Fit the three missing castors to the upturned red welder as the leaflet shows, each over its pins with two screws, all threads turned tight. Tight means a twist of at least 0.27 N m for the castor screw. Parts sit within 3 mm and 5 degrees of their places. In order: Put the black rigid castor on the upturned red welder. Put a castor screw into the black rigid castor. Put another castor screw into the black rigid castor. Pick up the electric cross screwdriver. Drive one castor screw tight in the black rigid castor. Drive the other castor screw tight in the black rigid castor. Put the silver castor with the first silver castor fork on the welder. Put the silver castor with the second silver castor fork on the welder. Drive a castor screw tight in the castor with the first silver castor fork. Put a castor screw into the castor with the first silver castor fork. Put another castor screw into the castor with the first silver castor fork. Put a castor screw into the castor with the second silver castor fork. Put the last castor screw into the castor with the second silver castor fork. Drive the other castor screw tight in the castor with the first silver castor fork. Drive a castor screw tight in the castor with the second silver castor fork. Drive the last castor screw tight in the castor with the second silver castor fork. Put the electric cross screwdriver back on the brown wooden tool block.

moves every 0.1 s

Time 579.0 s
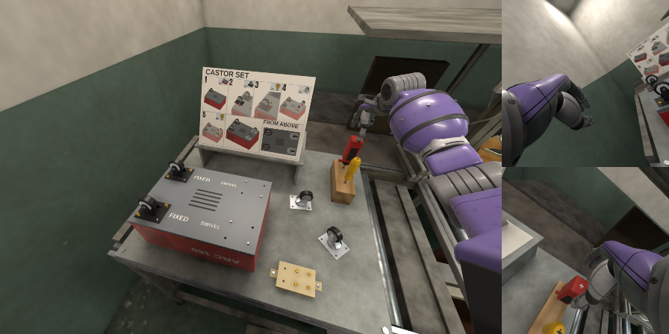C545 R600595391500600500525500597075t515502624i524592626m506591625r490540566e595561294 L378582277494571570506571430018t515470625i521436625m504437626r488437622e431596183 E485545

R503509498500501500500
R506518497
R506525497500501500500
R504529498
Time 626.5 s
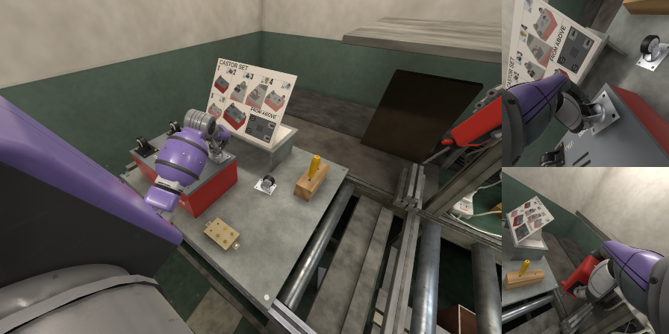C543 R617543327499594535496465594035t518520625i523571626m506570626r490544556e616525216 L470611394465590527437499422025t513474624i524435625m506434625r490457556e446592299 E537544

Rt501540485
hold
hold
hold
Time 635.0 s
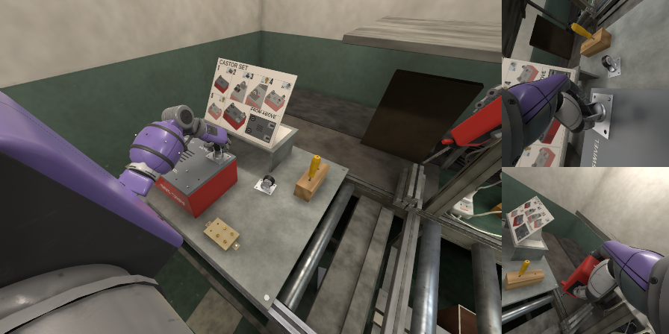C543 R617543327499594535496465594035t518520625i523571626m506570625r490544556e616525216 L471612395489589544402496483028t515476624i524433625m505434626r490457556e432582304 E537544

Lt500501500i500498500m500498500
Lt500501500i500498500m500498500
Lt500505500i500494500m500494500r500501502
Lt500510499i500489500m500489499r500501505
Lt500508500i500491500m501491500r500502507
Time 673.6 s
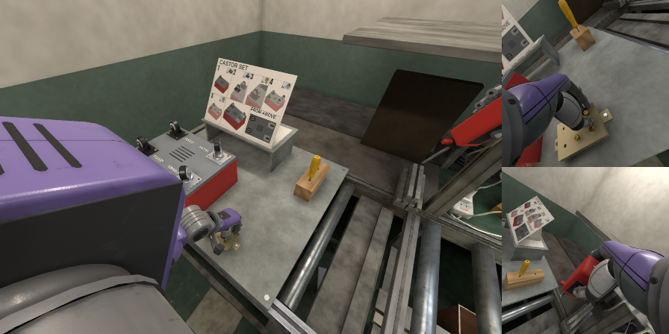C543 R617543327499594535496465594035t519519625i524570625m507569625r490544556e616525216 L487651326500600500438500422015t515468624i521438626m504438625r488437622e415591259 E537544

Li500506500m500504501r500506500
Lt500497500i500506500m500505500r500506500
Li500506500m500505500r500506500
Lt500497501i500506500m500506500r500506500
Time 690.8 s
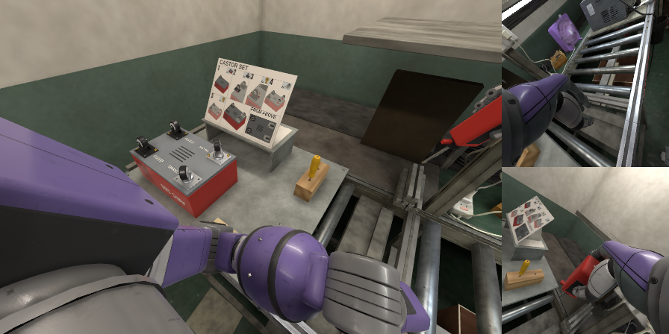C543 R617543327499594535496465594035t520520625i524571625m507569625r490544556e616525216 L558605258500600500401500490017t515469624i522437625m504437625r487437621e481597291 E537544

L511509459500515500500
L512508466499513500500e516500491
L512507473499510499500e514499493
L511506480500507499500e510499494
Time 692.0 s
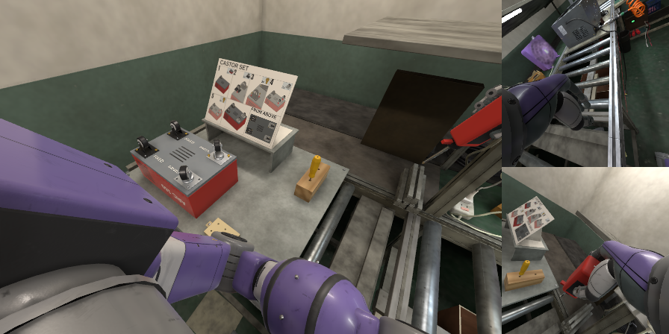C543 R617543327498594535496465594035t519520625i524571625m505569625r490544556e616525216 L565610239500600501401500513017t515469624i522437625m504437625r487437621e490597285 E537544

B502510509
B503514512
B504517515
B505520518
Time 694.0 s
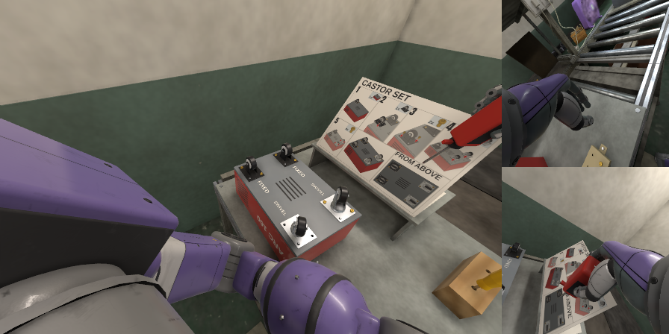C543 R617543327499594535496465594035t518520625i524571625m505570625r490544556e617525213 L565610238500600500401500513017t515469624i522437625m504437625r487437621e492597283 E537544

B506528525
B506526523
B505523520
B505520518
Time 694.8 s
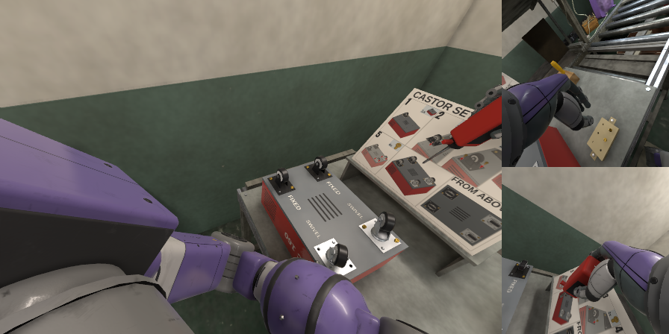C543 R617543327499594535496465594035t518520625i524571625m505570625r490544556e616525216 L565610238500600500401500513017t515469624i522437625m504437625r487437621e491597284 E537544

hold
hold
hold
E494502
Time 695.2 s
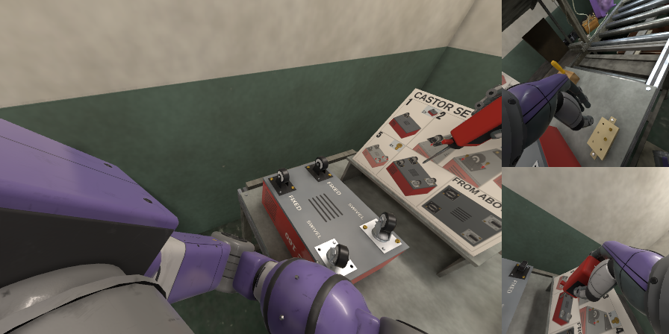C543 R617543327499594535496465594035t518520625i524571625m505570625r490544556e616525216 L565610239500600500401500513017t515469624i522437625m504437625r487437621e490597285 E537544

E474505
E442511
E408517
E382522
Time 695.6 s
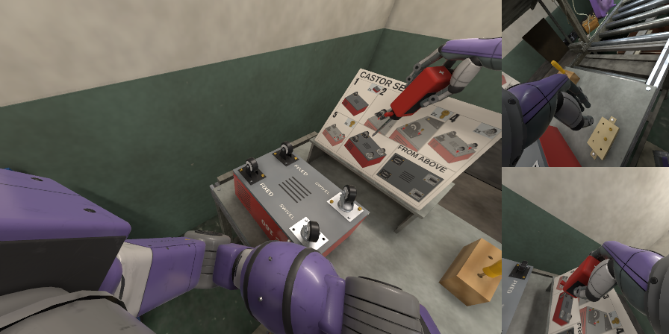C546 R587542354490594533472465589035t518520625i524571625m505570625r490544556e615524247 L560609255500600500401500487017t515469624i522437625m504437625r487437621e476596280 E522546

E368524
E368524
E383521
E413516
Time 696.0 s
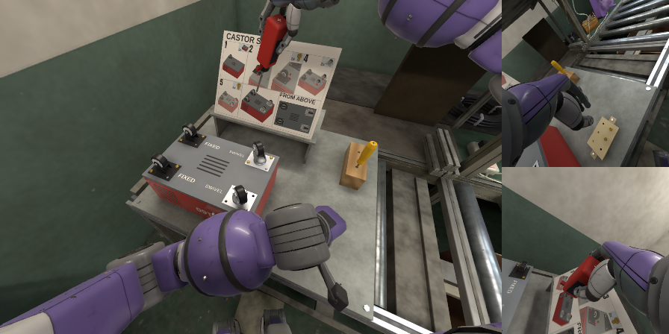C552 R509539382474594523429465562035t518520625i524571625m505570625r490544556e588522304 L537607283500600500422500437017t515469624i522437625m504437625r487437621e452593260 E490552

Rt501541484m500482493 E450509
hold
hold
hold
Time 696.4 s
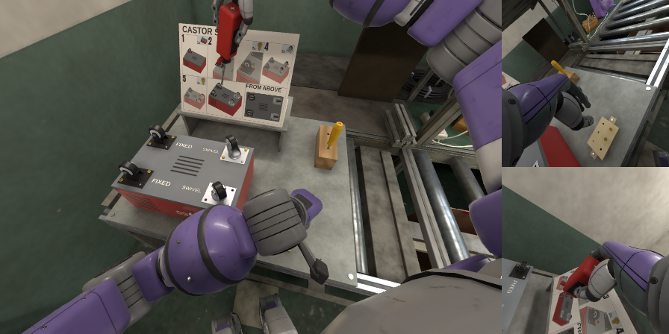C553 R490539382471594520422465553035t517520624i524571625m506570625r490544556e579521315 L530606287500600500430500428017t515469624i522437625m504437625r487437621e449593254 E484553

hold
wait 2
L495511501
L490523502
L486533503
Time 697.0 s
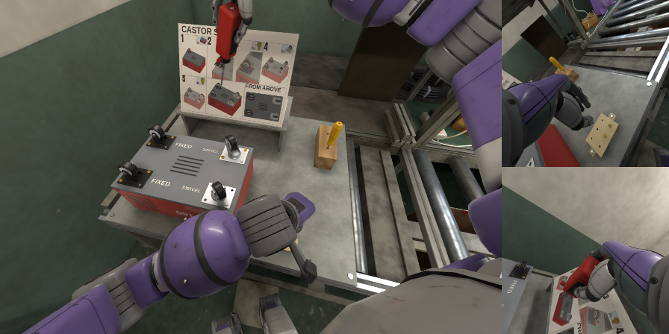C553 R490539382471594520422465553035t517520624i524571625m506570625r490544556e578521315 L528613288499600500430500428017t515469624i522437625m504437625r487437621e446594252 E483553

L483540504
L482544504500499499500
L484543503
L488539502
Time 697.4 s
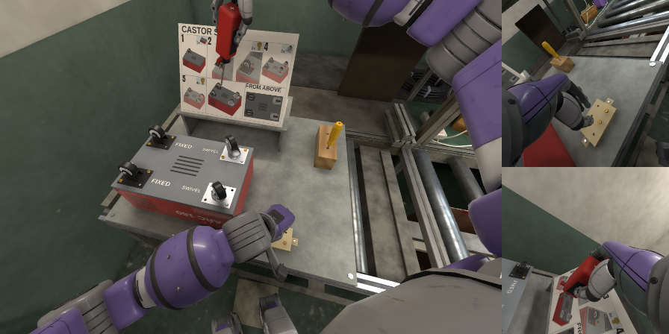C553 R490539382471594520422465553035t517520624i524571625m506570625r490544556e579521315 L521632290500600500431500428017t515469624i522437625m504437625r487437621e436596243 E483553

L494533501
L498527500
L499520500e499501497
L499511500e499500500
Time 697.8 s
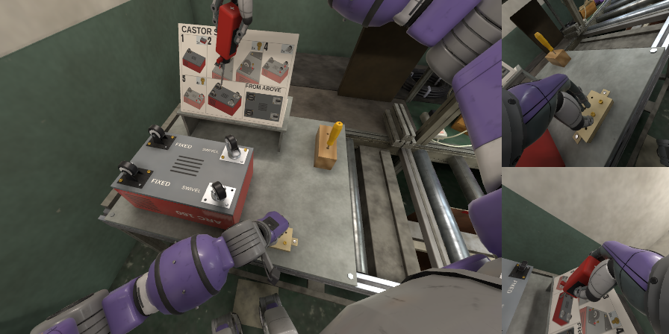C553 R490539382471594520422465553035t517520624i524571625m506570625r490544556e578521315 L519642290500600500431500428017t515469624i522437625m504437625r487437621e435596240 E483553

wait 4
Rt503541484
hold
hold
L501500499
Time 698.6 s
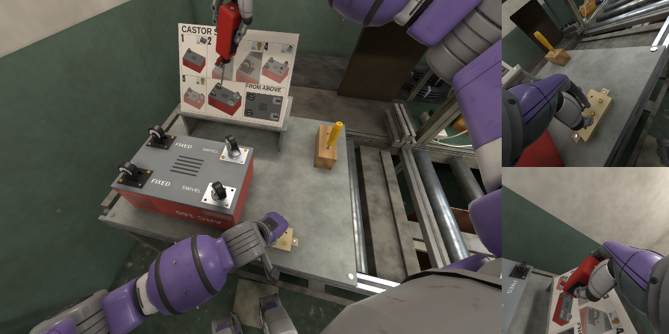C553 R490539382471594520422465553035t517520624i524571625m506570625r490544556e579521315 L519643290500600500431500428017t515469624i522437625m504437625r487437621e434596240 E483553

L502502499
L503504498
L503504498
L502504499
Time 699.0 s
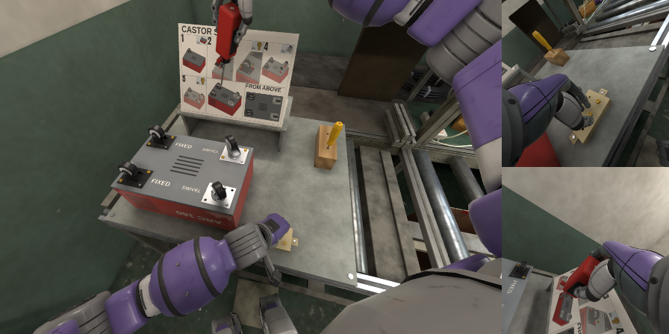C553 R490539382471594520422465553035t517520624i524571625m506570625r490544556e579521315 L521644289500600500431500428017t515469624i522437625m504437625r487437621e435597239 E483553

L501504499
L501505499
L501505500
L501504500
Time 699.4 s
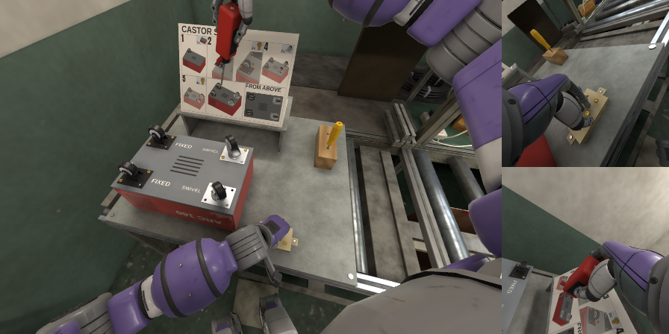C553 R490539382471594520422465553035t517520624i524571625m506570625r490544556e579521315 L521646289500600500431500428017t515469624i522437625m504437625r487437621e436597239 E483553

L500504500
Rt504541484 L500505500
L500505500
L500500500
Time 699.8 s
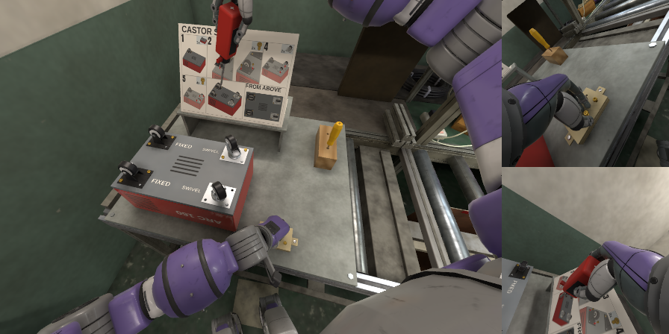C553 R490539382471594520422465553035t518520625i524571625m506570625r490544556e579521315 L521647289500600500431500428017t515470624i521438625m504437625r487437621e436597239 E483553

hold
Li499499500m501500500
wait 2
Li500499501
Li500498501
Lt500495500i500504500m499505500r500504500
Li500505500
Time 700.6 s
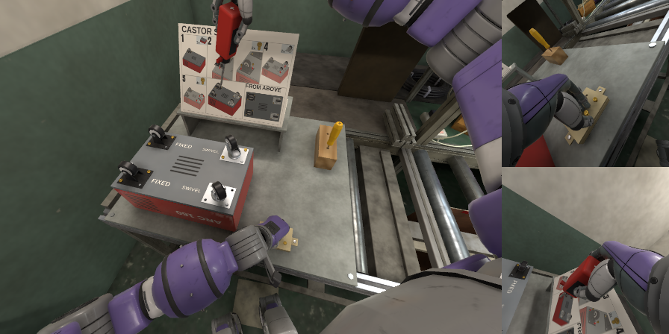C553 R490539382471594520422465553035t518520625i524571625m506570625r490544556e579521315 L521647289500600500431500428016t515469624i521437626m504438625r487438621e436597239 E483553

Li500506500m500505500r500505500
Lt500496500i500505500m500505500r500505500
L500501499t500496500i500506500m500505500r500505500
Lt500496500i500506500m500505500r500505500
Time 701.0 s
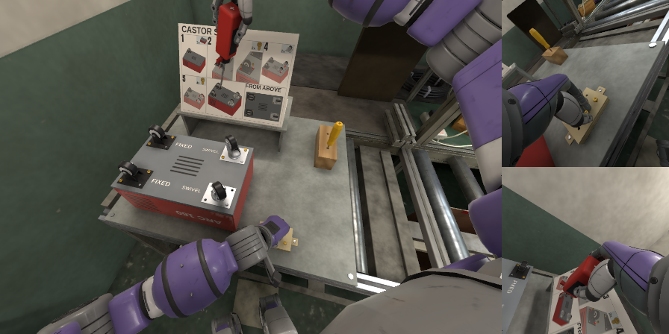C553 R490539382471594520422465553035t518520625i524571625m506570625r490544556e579521315 L521647289500600500431500428005t515464625i521444626m504445626r487444621e436597239 E483553

Lt500498499i500502499m500501499r500506500
Lt501495498i500502498
hold
Lt501496499
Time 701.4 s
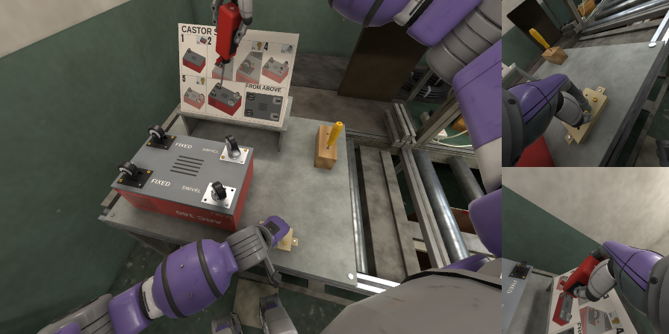C553 R490539382471594519422465553035t518520625i524571625m506570625r490544556e579521315 L521647289500600500431500428003t515463624i521445625m504444625r487450622e436597238 E483553

L500500500m501502499
hold
hold
L500494500
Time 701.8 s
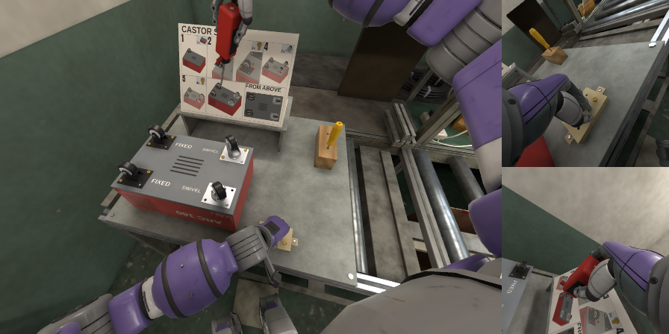C553 R490539381471594520422465553035t518520625i524571625m506570625r490544556e579521315 L521647289500600500431500428003t515463624i521445625m504444625r487450621e436597238 E483553

L500486500
L498478502500502500500
L496472504500507500500
L493471507500512500500
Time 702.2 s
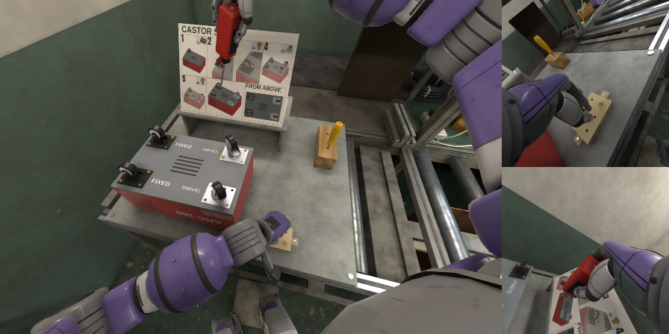C553 R490539381471594520422465553035t518520625i524571625m506570625r490544556e579521315 L520638290500600500428501431003t515463624i521445625m504444625r487450621e434596242 E483553

L490476510500516501500
L489477512500518500500
L488478512499519500500
L488478512499519500500
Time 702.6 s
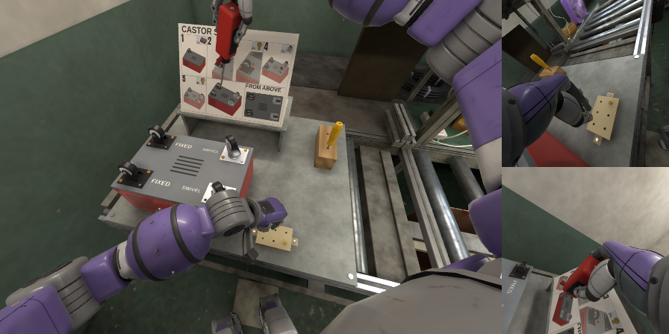C553 R490539382471594520422465553035t518520625i524571625m506570625r490544556e579521315 L515628295500600501412500452003t515463624i521445625m504444625r487450621e426587253 E483553

L489479512499518500500
L489479512500518500500
L489478511500519500500
L489478511499519500500
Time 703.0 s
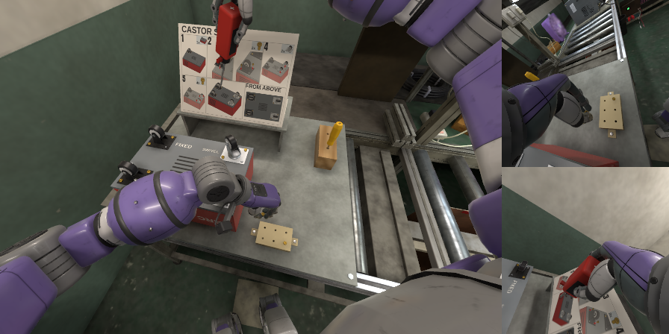C553 R490539382471594520422465553035t518520625i524571625m506570625r490544556e579521315 L510618300500600501402500479003t515463624i521445625m504444625r487450621e421577263 E483553

L488479512499518500500
L488480513499518500500
L488480513500519500500
L488480513500519500500
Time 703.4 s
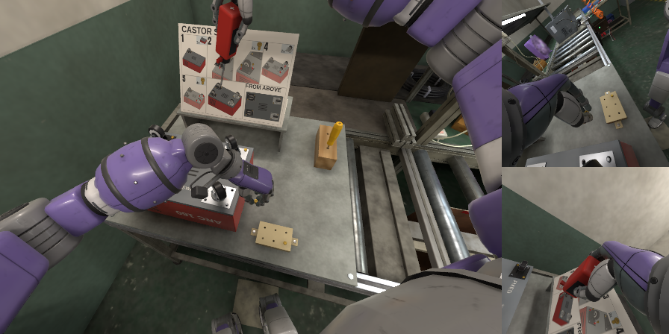C553 R490539382471594520422465553035t518520625i524571625m506570625r490544556e579521315 L505609305500600500400500507003t515463624i521445625m504444625r487450621e420569270 E483553

L487481514500519500500
L486483514500518500500
L486482514500518501500
L486483514500518501500
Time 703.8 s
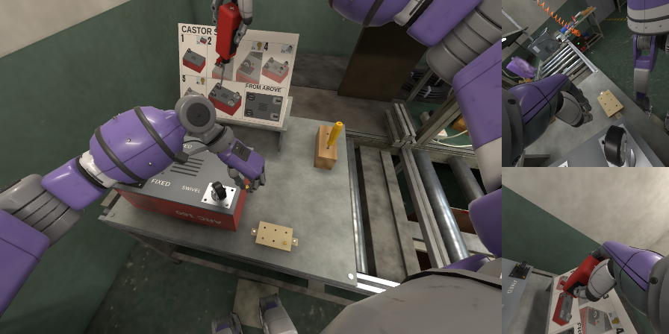C553 R490539382471594520422465553035t518520625i524571625m506570625r490544556e579521315 L499601311500600500406500535003t515463624i521445625m504444625r487450621e422562276 E483553

L485483515500518500500
L485483515499518500500
L486483515500519501500
L488495513500516501500
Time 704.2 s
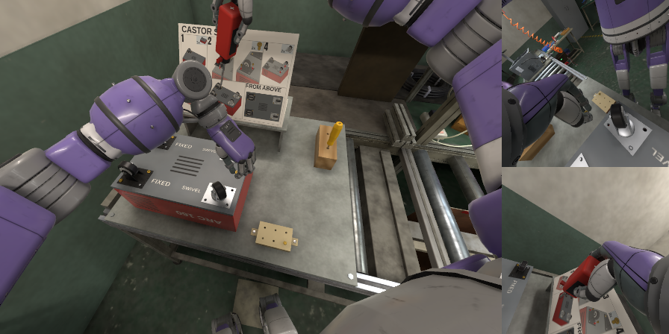C553 R490539382471594520422465553035t518520625i524571625m506570625r490544556e579521315 L493594318500600500420500560003t515463624i521445625m504444625r487450621e427554282 E483553

L491513510500512501500
L493526504500508501500
L495531499
L497529495
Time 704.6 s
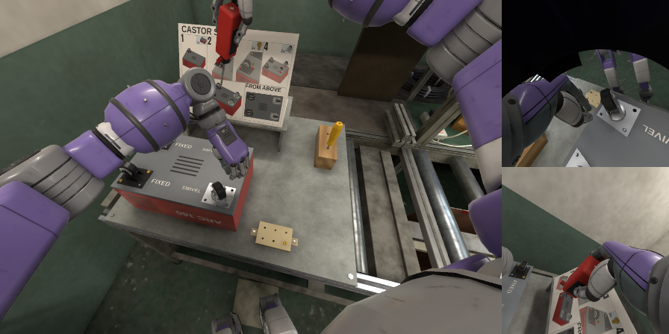C553 R490539381471594519422465553035t518520625i524571625m506570625r490544556e579521315 L489603320500600500428500570003t515463624i521445625m504444625r487450621e431556283 E483553

L497523493e495509494
L497514494e494504496
L498505498
hold
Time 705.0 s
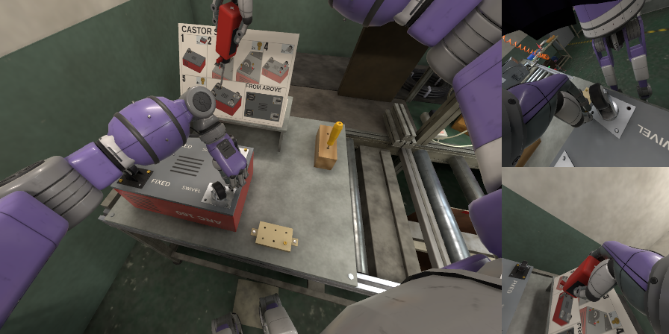C553 R490539381471594520422465553035t518520625i524571625m506570625r490544556e579521315 L488609318499600500428500569003t515463624i521445625m504444625r487450621e429559281 E483553

hold
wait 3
Lt500495498
L501501498t500494498m500503499
L501502497
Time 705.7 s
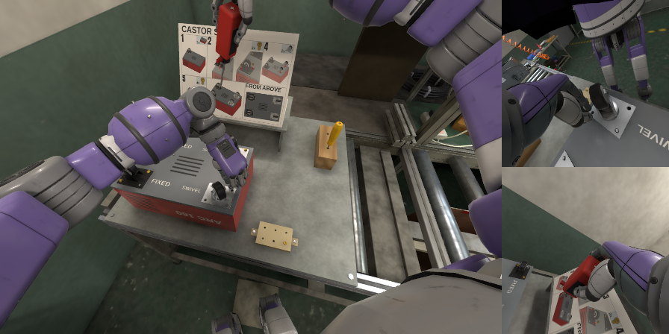C553 R490539381471594520422465553035t518520625i524571625m506570625r490544556e579521315 L489610318499600500428499570003t516462624i521445625m504444625r487450621e429559281 E483553

L501503496i500503499
L501503496
L502502497
L502502497
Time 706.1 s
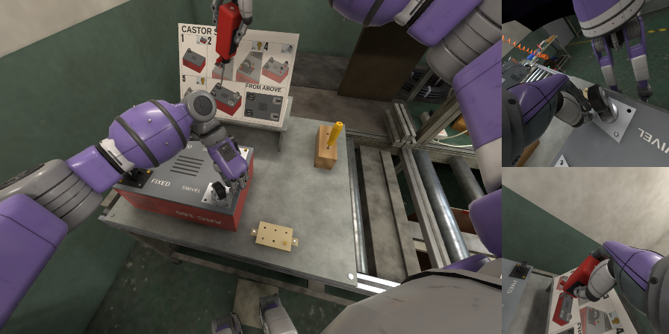C553 R490539381471594520422465553035t518520625i524571625m506570625r490544556e579521315 L489611317499600500428499569002t516462624i521445625m504445625r487450621e429560280 E483553

L501503498
L500503499
L500502500
L500501500
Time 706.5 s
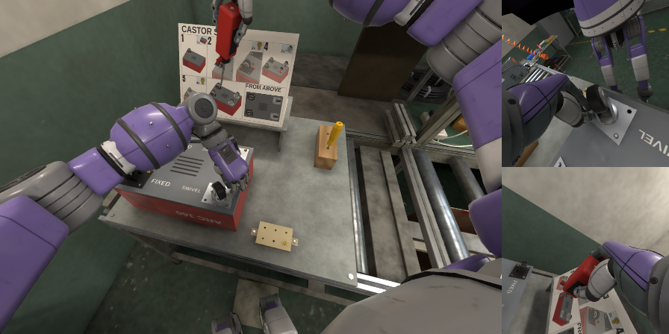C553 R490539381471594520422465553035t518520625i524571625m506570625r490544556e579521315 L489612316499600500428499569002t516462624i521445625m504445625r487450621e429561280 E483553

L500501500
L500501500
L500501500
L500501499
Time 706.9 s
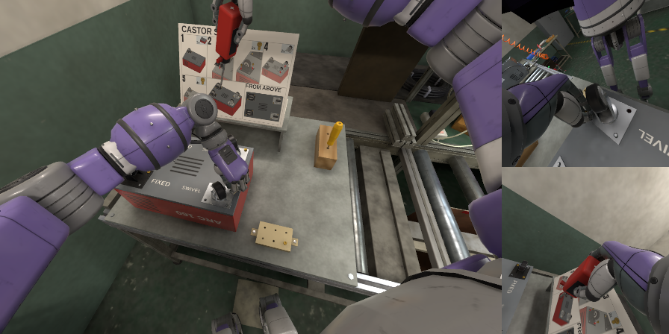C553 R490539381471594520422465553035t518520625i524571625m506570625r490544556e579521315 L489612316499600500428499569002t516462624i521445625m504445625r487450621e429561280 E483553

L500501499
L500502500
hold
L500500500
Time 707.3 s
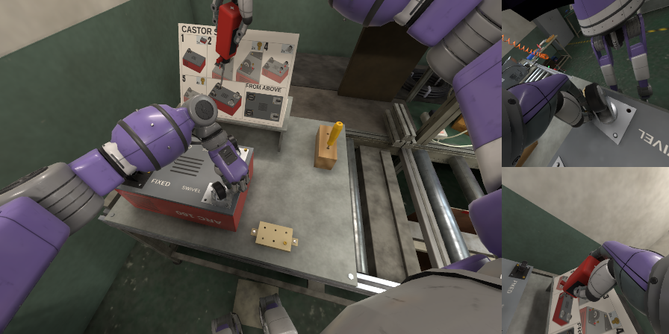C553 R490539381471594520422465553035t518520625i524571625m506570625r490544556e579521315 L489613316499600500428500569002t516462624i521445625m504445625r487450621e429561280 E483553

hold
hold
hold
hold
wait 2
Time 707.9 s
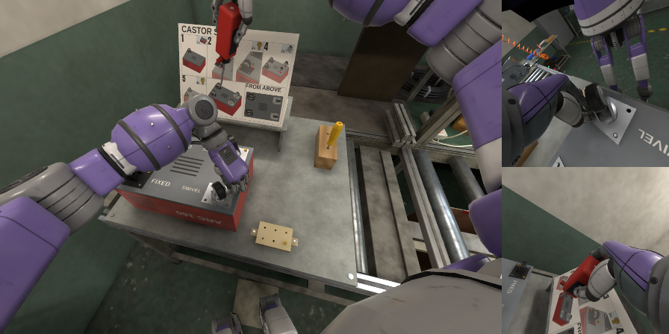C553 R490539381471594520422465553035t518520625i524571625m506570625r490544556e579521315 L489613316499600500428499569002t516462624i521445625m504445625r487450621e429561280 E483553

hold
L500499500
hold
L499499499
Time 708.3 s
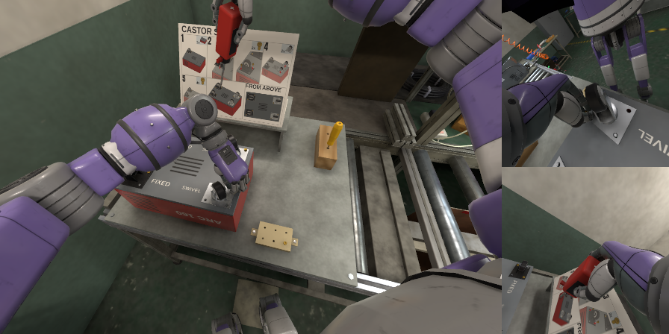C553 R490539381471594520422465553035t518520625i524571625m506570625r490544556e579521315 L489613316499600500428499569002t516462624i521445625m504445625r487450621e429561280 E483553

L498500499
L499501500
L500502500
L500502500
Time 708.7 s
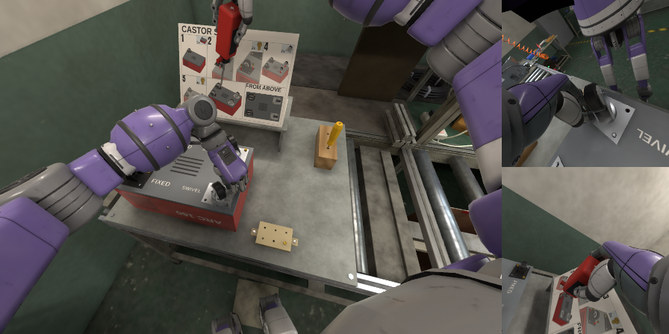C553 R490539381471594520422465553035t518520625i524571625m506570625r490544556e579521315 L489613316499600500428500569002t516462624i521445625m504445625r487450621e429561280 E483553

L500502500
L500502500
L500499499
hold
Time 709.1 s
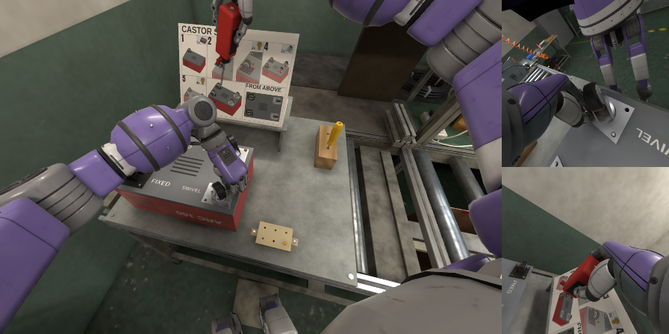C553 R490539381471594520422465553035t518520625i524571625m506570625r490544556e579521314 L489613316499600500428499569002t516463624i521446625m504445625r487450621e429561279 E483553

Lt499495498i500501500m500503498
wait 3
Lt500497500m500502500
Lt501500500i500499500m500500501
Lt500501500m500499500r500499500
Lt500501499i500498500m500498499r500498500
Rt502541484m500481492 Lt500502500i500497500m500497499r500497500
Lt500503500i500497500m500497500r500496500
